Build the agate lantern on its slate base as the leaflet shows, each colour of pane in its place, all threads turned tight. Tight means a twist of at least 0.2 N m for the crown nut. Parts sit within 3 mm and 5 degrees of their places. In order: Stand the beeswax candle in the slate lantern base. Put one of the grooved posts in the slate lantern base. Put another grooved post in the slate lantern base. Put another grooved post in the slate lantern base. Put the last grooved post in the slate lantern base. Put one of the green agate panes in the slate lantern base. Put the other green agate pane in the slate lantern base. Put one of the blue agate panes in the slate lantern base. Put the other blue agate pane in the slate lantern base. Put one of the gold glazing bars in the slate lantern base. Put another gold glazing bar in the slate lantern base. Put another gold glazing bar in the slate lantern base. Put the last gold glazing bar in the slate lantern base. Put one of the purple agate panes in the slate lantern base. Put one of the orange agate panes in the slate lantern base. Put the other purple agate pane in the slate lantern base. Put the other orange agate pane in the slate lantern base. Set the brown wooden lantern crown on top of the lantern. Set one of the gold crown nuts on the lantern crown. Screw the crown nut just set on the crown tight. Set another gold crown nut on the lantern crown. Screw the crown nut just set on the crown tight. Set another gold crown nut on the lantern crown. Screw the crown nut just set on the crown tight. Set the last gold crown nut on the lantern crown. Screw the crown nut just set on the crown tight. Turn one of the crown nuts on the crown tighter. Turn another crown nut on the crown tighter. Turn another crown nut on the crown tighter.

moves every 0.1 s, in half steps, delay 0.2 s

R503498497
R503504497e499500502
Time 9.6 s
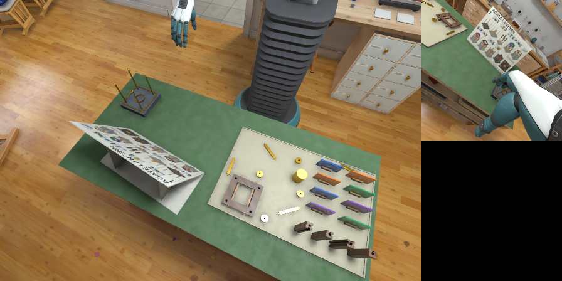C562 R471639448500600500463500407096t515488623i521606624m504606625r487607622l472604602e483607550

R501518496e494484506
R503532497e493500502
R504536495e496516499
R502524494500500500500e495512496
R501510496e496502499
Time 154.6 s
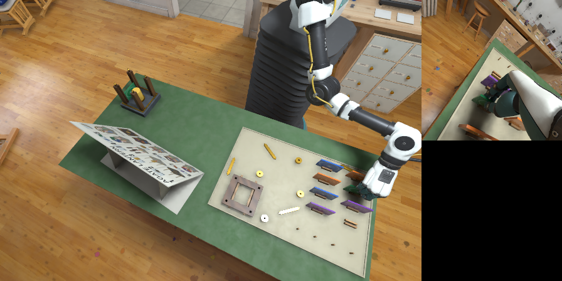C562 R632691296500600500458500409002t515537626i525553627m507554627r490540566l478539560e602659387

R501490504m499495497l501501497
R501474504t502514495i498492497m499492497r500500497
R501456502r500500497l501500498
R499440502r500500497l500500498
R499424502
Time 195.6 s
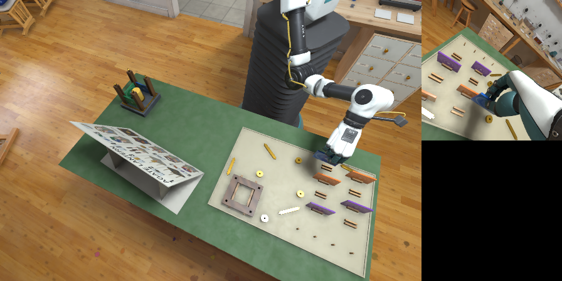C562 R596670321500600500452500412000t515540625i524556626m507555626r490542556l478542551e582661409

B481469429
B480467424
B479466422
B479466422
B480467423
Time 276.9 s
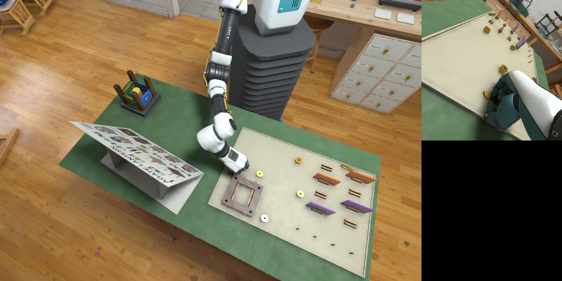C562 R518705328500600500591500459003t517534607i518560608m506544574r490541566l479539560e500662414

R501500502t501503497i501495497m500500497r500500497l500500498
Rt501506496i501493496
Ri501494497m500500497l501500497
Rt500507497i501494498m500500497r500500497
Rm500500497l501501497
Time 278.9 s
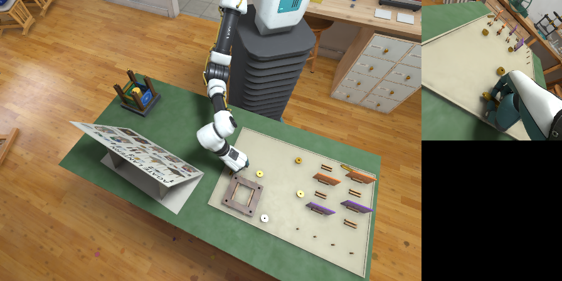C562 R518702328500600500591500459002t517534606i518557608m506545563r490542556l479541551e499661414

R502440501
R502460501
R501484502
hold
hold
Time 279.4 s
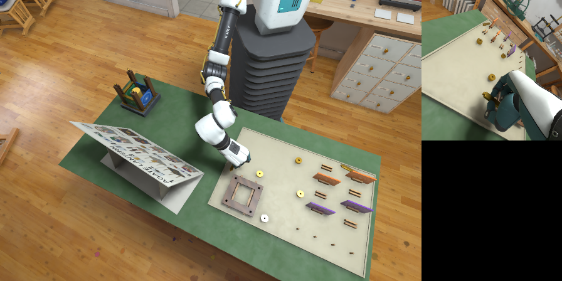C562 R518689328500600500591500459002t517534606i518557608m506545563r490542556l479541551e497659412

hold
B495497493
B486492479
B476487463
B468484451
B462481442
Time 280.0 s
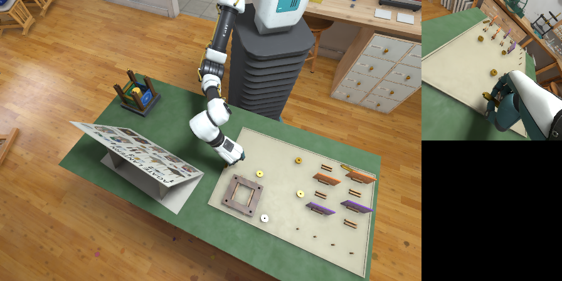C562 R510690332500600501590500456002t517534606i518557608m506545563r490542556l479541551e493659416

B460479439
B461480442
B466483449
B473486459
B483491473
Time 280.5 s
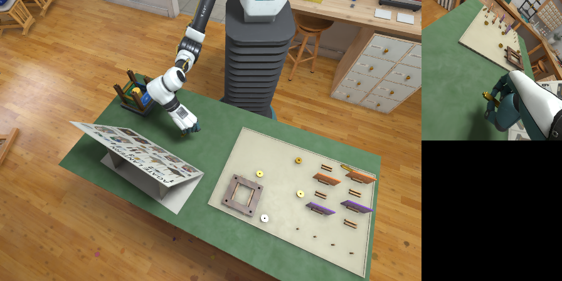C562 R468689367500600500578500438002t517534606i518557608m506545563r490542556l479541551e470659451

hold
hold
hold
hold
hold
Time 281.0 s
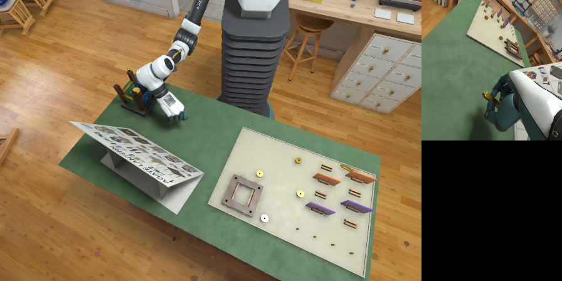C562 R458689378500600500574500433002t517534606i518557608m506545563r490542556l479541551e464659465

hold
hold
hold
R499494502
R482476517498496501500
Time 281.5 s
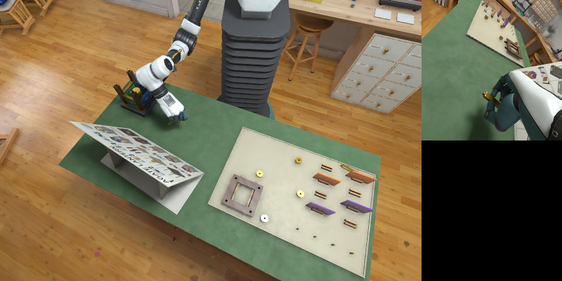C562 R457689379500600500574500433002t517534606i518557608m506545563r490542556l479541551e463659465

R461454538497490503500
R441432555495486503500
R429418566493484502500
R423412573493482502500
R421414572493480502500
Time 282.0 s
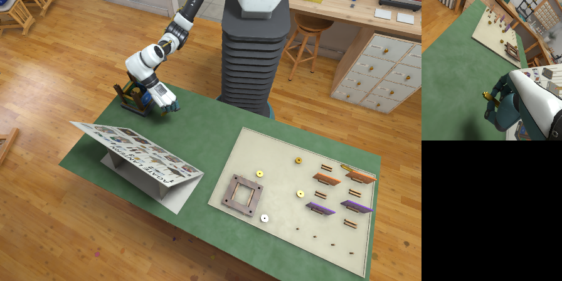C562 R447679387498600497579499439002t517534606i518557608m506545563r490542556l479541551e453655471

R416420575493480502500
R416430577493478502500
R415456579493478502500
R421488572493482502500
R448520547496490501500
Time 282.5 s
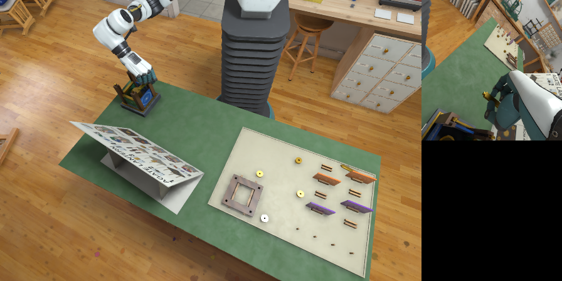C562 R425660406497599490589498455002t517534606i518557608m506545563r490542556l479541551e428629492

R482540517498496499500
R499544504
R502532501
R504516501
hold
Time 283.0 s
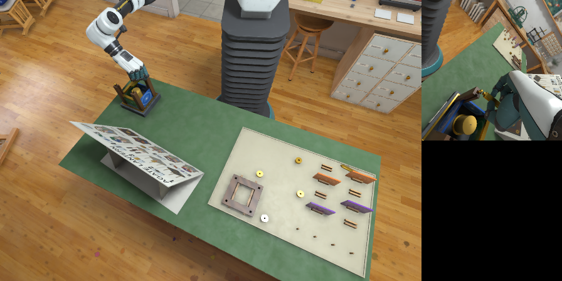C562 R415668414498599486592497461002t517534606i518557608m506545563r490542556l479541551e423619500

hold
Ri501493496r500501499l500501500
R502496501
R503496497502498501500
R506494494
R506494494502498501500
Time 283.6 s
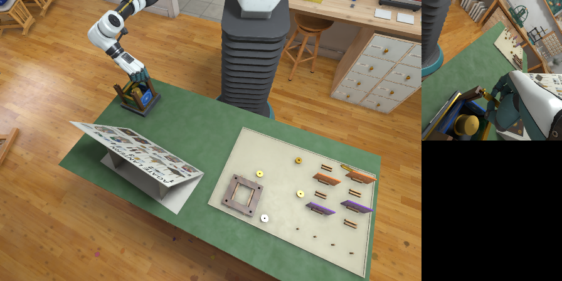C562 R415669414497599487592497461002t517534606i518557608m506545563r490543556l478542551e424621500

hold
hold
hold
R504500501
R504502501501498498500
R504504501
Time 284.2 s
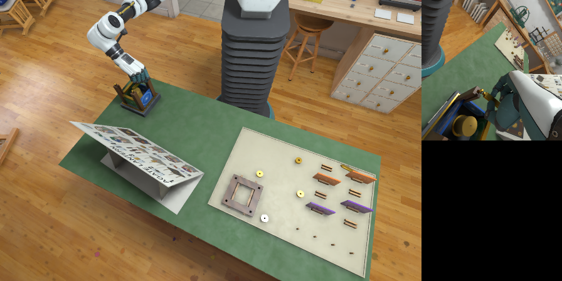C562 R416669413498599488593498462002t517534606i518557608m506545563r490543556l478542551e425624497

R502506501
R503504503
hold
R503498503502500501500
R503500503507500498500
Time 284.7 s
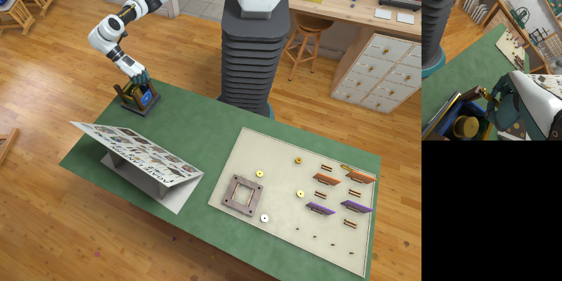C562 R416671413499599488593497463002t517534606i518557608m506545563r490543556l478542551e426626496

R502502501507500496500
R502502499507500496500
R502500501505500497500
hold
hold
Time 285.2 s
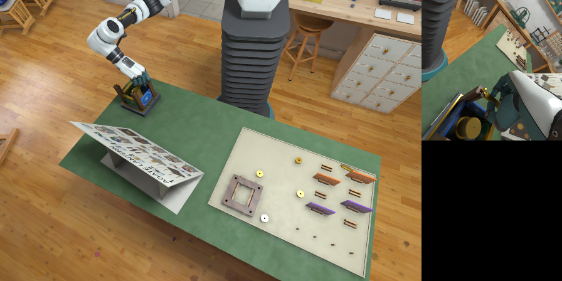C562 R416672413501600493593497463002t517534606i518557608m506545563r490543556l478542551e428629493

hold
hold
R504512501500500506500
R504530501501500511500
R504542501503500511500
R502542501505500510500
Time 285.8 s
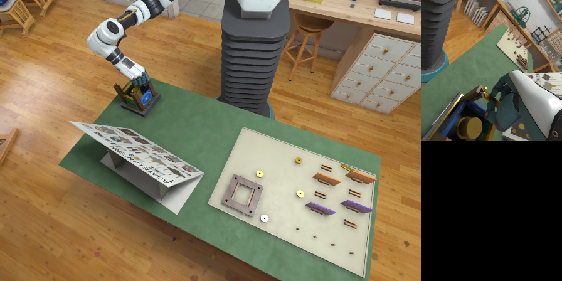C562 R416673413500600494593498463002t517534606i518557608m506545563r490543556l478542551e428630492

R504536501507500512500
R504524499506500514500
R504512501
R504500501501500504500
hold
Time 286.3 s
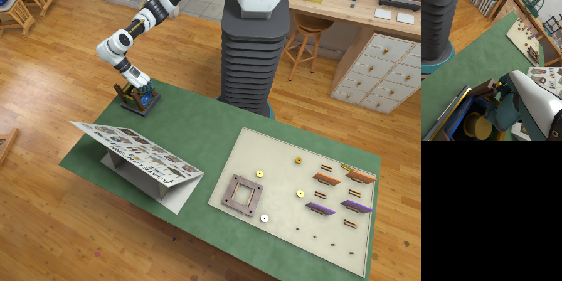C562 R416684413489599499592510463002t517534606i518557608m506545563r490543556l478542551e432637491

hold
hold
R502498501
R502502501
R502504501
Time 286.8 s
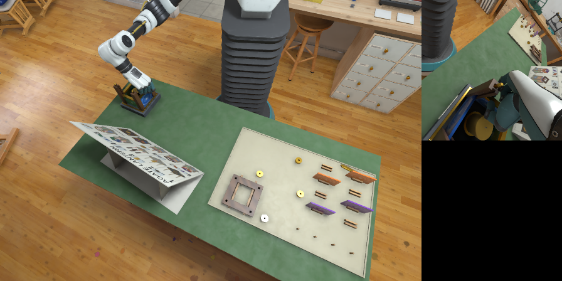C562 R416685413487599499592512463002t517534606i518557608m506545563r490543556l478542551e432638491

R504506501
R504506501
hold
R501498502
R501496502
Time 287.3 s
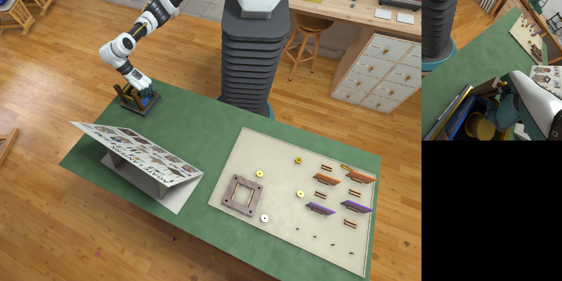C562 R416687413487599499592511463002t517534606i518557608m506545563r490543556l478542551e433639490

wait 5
Rt501504498i501496497
Rt500501500i500499500
Rt500498500i500502500
Rt500496501i500504500
hold
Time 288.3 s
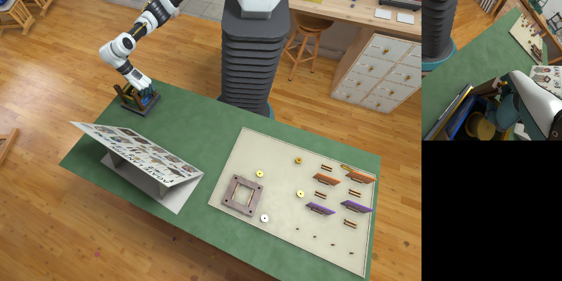C562 R416687413487599499592512463002t517534606i518557608m506545563r490543556l478542551e433639491

Rt500498500
R502488501t500501499i499502500m500499505r500498504l501498502
R502462501m500499506r500499504l501497503
R502432501m500500506r500498507l501498506
R504408501m500500506l500499505
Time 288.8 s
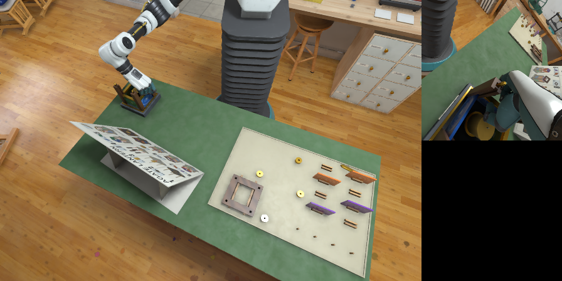C562 R416685413487599499592512463007t517531606i518562607m506544565r490542558l479541552e433639491

R503402503m500500505r500500504
R503422503m500499504r500500502l500500502
R502448501m500500502r500500502l500500502
R502474501
Rm500500501r500500502
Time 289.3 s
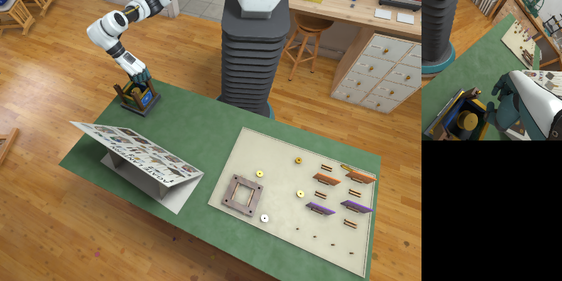C562 R416665413487599499592512463006t517532606i518563608m506543573r490541564l478539558e427628492

hold
hold
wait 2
B501503500
B502508501
B503515502
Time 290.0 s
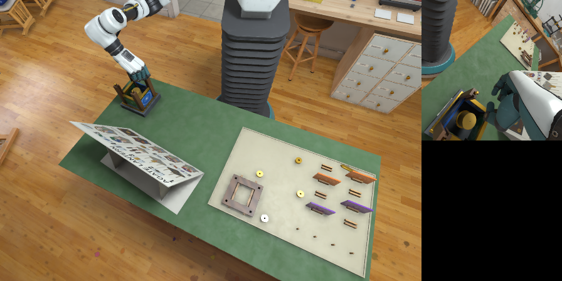C562 R416663413487599499592512463006t517532606i518563608m507543574r490541566l478539559e427627492

B504522502
B505530503
B506536504
B508542504
B509547504
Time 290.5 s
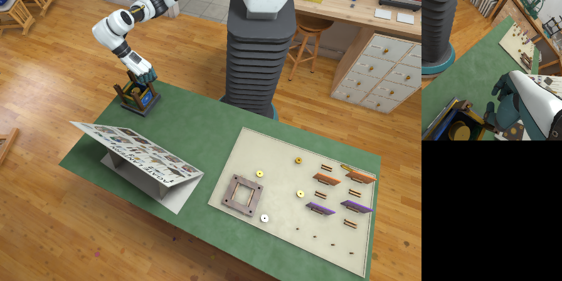C562 R426663409487599499592511464006t517532606i518563608m507543574r490541566l478539559e436627488

B510552505
B511557506
B512562506
B512564506
B512567507
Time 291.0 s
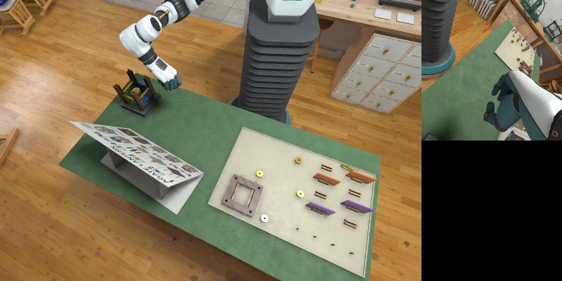C562 R453663399488599499593511465006t517532606i518563608m507543574r490541566l478539559e462627478

B513570507
B513570507
B513571507
B513571507
B513571507
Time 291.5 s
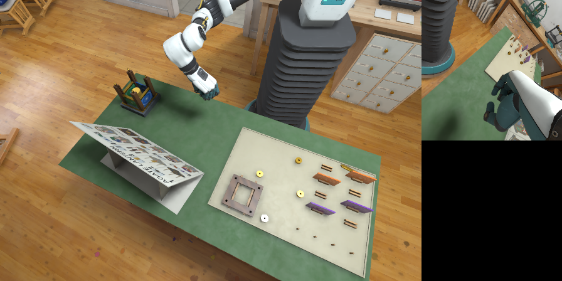C562 R491663385487599499594512468006t517532606i518563608m507543574r490541566l478539559e498627464

B513570507
B513568507
B512563507
B511561506
B510557505
